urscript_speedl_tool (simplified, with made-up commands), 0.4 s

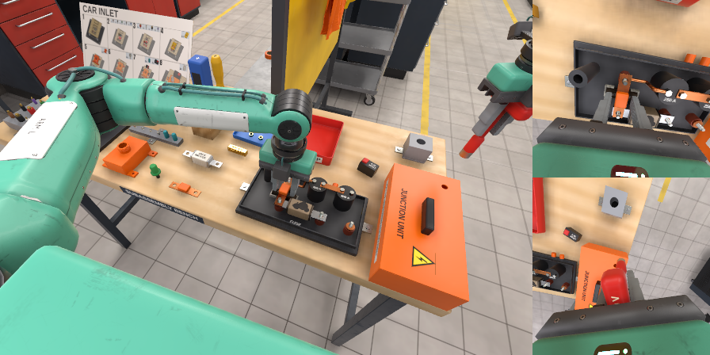R 430 326 395, 0 100 0, 100 0 5, 21. L 43 489 374, -1 100 0, 92 1 -38, 34. Base. Camera 542, 0 77 64, 100 0 0

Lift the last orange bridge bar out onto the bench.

right: speedl(in_tool([0.000, 0.000, 0.000, 0.00, 0.00, 0.00]), a=5)
right: rq_move(255)
left: speedl(in_tool([-0.001, -0.001, 0.001, -0.02, 0.00, 0.00]), a=5)
left: rq_move(255)
set_base([0.000, 0.000, 0.000])
